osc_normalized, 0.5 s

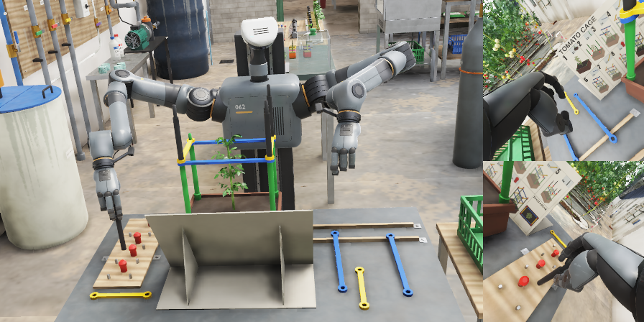R 541 -424 144, 5 3 -100, 96 28 6, 29, tips 17 24 123, 26 70 125, 6 70 125, -13 40 66. L 558 246 262, 0 0 -100, -98 18 0, 14, tips 17 -25 108, 26 -68 109, 6 -44 75, -13 -41 67. Base. Camera 1913 137 910, -91 -11 -40, -9 99 -8

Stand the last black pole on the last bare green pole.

[-0.001, 0.001, -0.011, 0.000, 0.000, 0.000, 0.39, 0.000, 0.000, 0.000, 0.000, 0.000, 0.000, 0.000, 0.000, 0.000, 0.000, 0.000, 0.000, 0.000, 0.000, 0.000, 0.000, 0.000, 0.000, 0.70, 0.000, 0.000, 0.000, 0.000, 0.000, 0.000, 0.000, 0.000, 0.000, 0.000, 0.000, 0.000, 0.000, 0.000, 0.000]
